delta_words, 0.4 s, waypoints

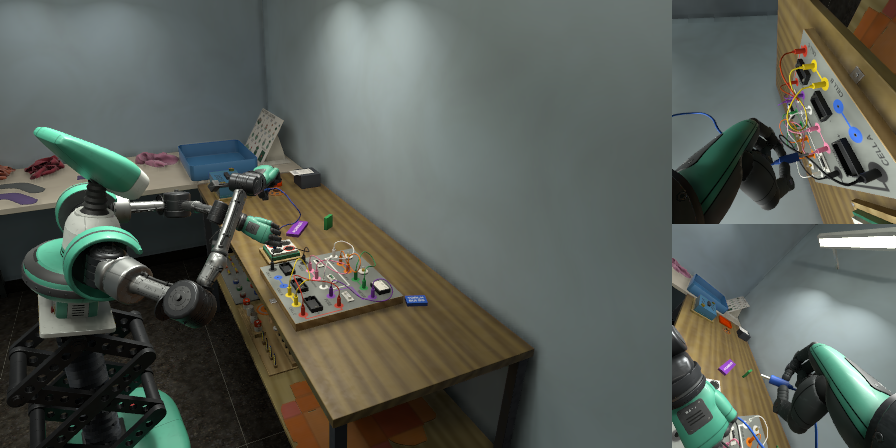R -201 507 1367, 22 79 57, 6 -59 80, 0, tips 18 35 106, 19 56 108, 7 45 63, -10 43 55, -22 42 50. L -188 709 1432, 58 56 59, -71 0 70, 0, tips 17 -35 106, 19 -55 107, 7 -45 62, -10 -43 56, -22 -42 51. Base. Camera 1667, 0 41 91, 100 0 0

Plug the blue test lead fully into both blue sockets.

R right 20 down 58 near 27 tipnear 13 tipright 12 close 1t501507496i502492495m500500499r500500500l500501500 L down 30 away 1 tipnear 2 ccw 7 tipleft 2 close 1t503483490i503516489m500500501r500501500l500500500 B500500500
